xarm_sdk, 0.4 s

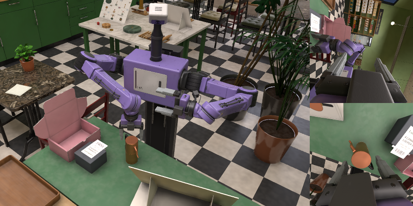R 445 42 163, 0 1 -100, 37 -93 0, 84. L 470 184 440, 0 -100 0, 0 0 100, 86. Base. Camera 1367 506 1089, -77 -29 -57, -38 92 4
right.set_servo_cartesian([445.4, 42.1, 163.1, -179.8, -0.3, 22.0])
right.set_gripper_position(761)
left.set_servo_cartesian([469.8, 183.9, 440.0, 90.2, 0.1, 0.2])
left.set_gripper_position(776)
base.move(0.0, 0.0, 0.0)

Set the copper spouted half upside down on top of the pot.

right.set_servo_cartesian([444.7, 42.9, 240.9, -179.9, -0.1, 22.0])
left.set_servo_cartesian([469.5, 184.0, 440.1, 90.2, 0.1, 0.2])
